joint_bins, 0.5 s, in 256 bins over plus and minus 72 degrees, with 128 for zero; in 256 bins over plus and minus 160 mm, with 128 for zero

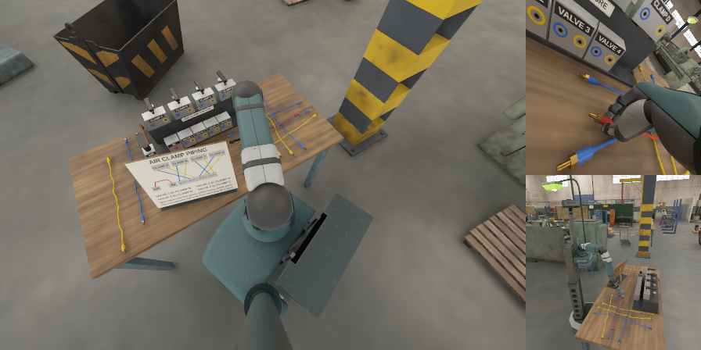R joints 41 80 85 -22 5, 515 -367 845, 4 4 -100, 71 -70 0, 9, tips 15 32 124, 22 56 126, 4 57 125. Torso joints 880. Base. Head -51 63. Camera -20 123 1811, 28 -35 -89, -78 -62 0

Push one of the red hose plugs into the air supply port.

132 101 147 135 128 0 129 129 128 128 128 128 128 128 128 128 128 128 128 128 128
